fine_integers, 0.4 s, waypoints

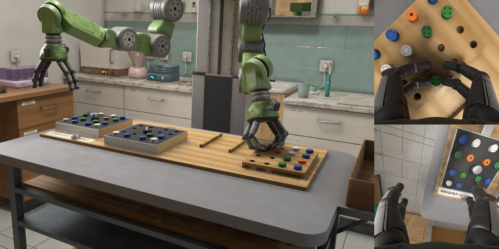R 581 -365 171, 0 0 -100, -26 97 0, 126, tips 18 -74 147, 18 74 147, -18 74 147, -18 -74 147. L 505 412 36, 26 27 -93, 72 -70 0, 19, tips 18 18 131, 18 -17 130, -18 -18 130, -18 17 130. Base. Camera 1613 719 390, -86 -45 -24, -47 88 3
58063,-36489,17122,4085,-31126,-3,12610,1842,-7385,14667,1842,7366,14673,-1842,7366,14673,-1842,-7366,14673,50475,41194,3606,-27121,-11451,-5320,1856,1842,1770,13081,1842,-1686,13041,-1842,-1772,13043,-1842,1722,13041,0,0,0

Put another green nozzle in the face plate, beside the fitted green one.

58065,-36539,17108,4066,-31112,-50,12610,1842,-7381,14669,1842,7362,14674,-1842,7362,14674,-1842,-7362,14674,50460,41170,4090,-27190,-11412,-5336,834,1842,1406,12822,1842,-866,12684,-1842,-1004,12693,-1842,955,12695,6,-1,-1
